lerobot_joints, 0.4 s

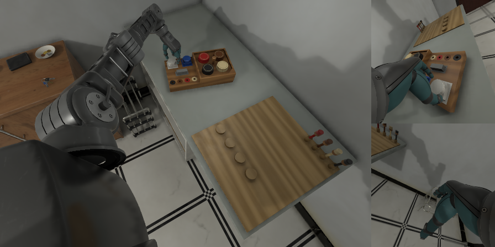R joints -54 54 47 131 58 -57 14, 367 -465 929, 0 0 -100, 100 0 0, 96, tips 15 -12 123, 21 106 124, 4 106 125, -13 107 122. L joints 27 65 0 20 90 -92 -113, 333 761 839, 0 0 -100, -65 76 0, 36, tips 17 -11 124, 15 -82 125, 7 -43 74, -10 -40 66. Torso joints 357. Base. Head 72 64. Camera 179 59 1500, 14 42 -90, 95 -31 0
{"right_j1.pos": -54.5, "right_j2.pos": 54.3, "right_j3.pos": 47.0, "right_j4.pos": 130.6, "right_j5.pos": 58.3, "right_j6.pos": -57.4, "right_j7.pos": 14.1, "right_grip.pos": 100, "right_thumb_x.pos": 15.0, "right_thumb_y.pos": -12.1, "right_thumb_z.pos": 123.1, "right_index_x.pos": 21.1, "right_index_y.pos": 105.7, "right_index_z.pos": 124.2, "right_middle_x.pos": 4.0, "right_middle_y.pos": 106.4, "right_middle_z.pos": 125.3, "right_ring_x.pos": -12.5, "right_ring_y.pos": 106.7, "right_ring_z.pos": 121.6, "left_j1.pos": 26.7, "left_j2.pos": 64.9, "left_j3.pos": 0.3, "left_j4.pos": 20.3, "left_j5.pos": 89.9, "left_j6.pos": -92.2, "left_j7.pos": -112.8, "left_grip.pos": 38, "left_thumb_x.pos": 16.6, "left_thumb_y.pos": -11.4, "left_thumb_z.pos": 124.4, "left_index_x.pos": 15.5, "left_index_y.pos": -81.7, "left_index_z.pos": 125.4, "left_middle_x.pos": 6.6, "left_middle_y.pos": -43.4, "left_middle_z.pos": 74.3, "left_ring_x.pos": -9.9, "left_ring_y.pos": -40.3, "left_ring_z.pos": 66.0, "t1.pos": 357.3, "forward.pos": 0.0, "left.pos": 0.0, "turn_left.pos": 0.0, "pan.pos": 71.9, "tilt.pos": 64.0}

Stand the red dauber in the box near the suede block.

{"right_j1.pos": -54.5, "right_j2.pos": 54.3, "right_j3.pos": 46.9, "right_j4.pos": 130.6, "right_j5.pos": 58.3, "right_j6.pos": -57.3, "right_j7.pos": 14.1, "right_grip.pos": 100, "right_thumb_x.pos": 14.9, "right_thumb_y.pos": -12.0, "right_thumb_z.pos": 123.1, "right_index_x.pos": 21.1, "right_index_y.pos": 105.6, "right_index_z.pos": 124.3, "right_middle_x.pos": 3.9, "right_middle_y.pos": 106.3, "right_middle_z.pos": 125.3, "right_ring_x.pos": -12.6, "right_ring_y.pos": 106.7, "right_ring_z.pos": 121.6, "left_j1.pos": 17.0, "left_j2.pos": 67.3, "left_j3.pos": 5.9, "left_j4.pos": 29.6, "left_j5.pos": 94.2, "left_j6.pos": -93.1, "left_j7.pos": -107.3, "left_grip.pos": 38, "left_thumb_x.pos": 15.6, "left_thumb_y.pos": -11.1, "left_thumb_z.pos": 124.2, "left_index_x.pos": 15.3, "left_index_y.pos": -82.5, "left_index_z.pos": 125.4, "left_middle_x.pos": 6.6, "left_middle_y.pos": -43.4, "left_middle_z.pos": 74.0, "left_ring_x.pos": -9.9, "left_ring_y.pos": -40.4, "left_ring_z.pos": 65.9, "t1.pos": 357.3, "forward.pos": 0.0, "left.pos": 0.0, "turn_left.pos": 0.0, "pan.pos": 71.8, "tilt.pos": 64.0}
